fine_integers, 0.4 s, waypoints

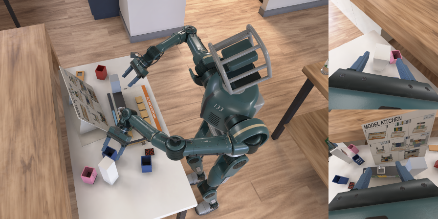R 443 -367 306, 77 12 -63, 17 -98 1, 68. L 622 0 220, 62 50 -60, 62 -78 -1, 76. Base. Camera 589 669 1411, -20 -57 -80, -95 31 2
44310,-36673,30618,-27724,-2500,-13188,6760,62160,49,21970,-24271,-8376,-12066,7600,0,0,0

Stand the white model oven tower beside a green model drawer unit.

44300,-36687,30603,-27726,-2494,-13184,6760,65750,3226,16403,-23988,-8876,-12257,7600,1,-8,-1
